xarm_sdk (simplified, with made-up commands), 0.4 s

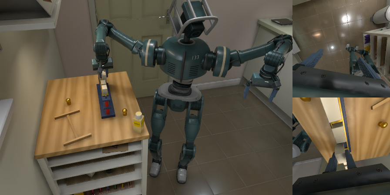R 228 -451 1169, -28 -12 -95, 44 -90 -1, 25. L 309 382 1209, 0 0 -100, 0 -100 0, 110. Base. Camera 1250 3 1845, -78 -15 -61, -20 98 2
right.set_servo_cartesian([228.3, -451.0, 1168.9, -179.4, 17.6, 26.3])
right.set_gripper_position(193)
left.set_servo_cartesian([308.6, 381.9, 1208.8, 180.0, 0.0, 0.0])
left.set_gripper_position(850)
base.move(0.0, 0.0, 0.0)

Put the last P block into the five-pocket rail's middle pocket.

right.set_servo_cartesian([233.2, -459.0, 1164.9, -179.7, 17.5, 26.7])
right.set_gripper_position(0)
left.set_servo_cartesian([308.5, 382.1, 1209.1, 180.0, 0.0, 0.0])
base.move(0.0, -0.1, 0.0)
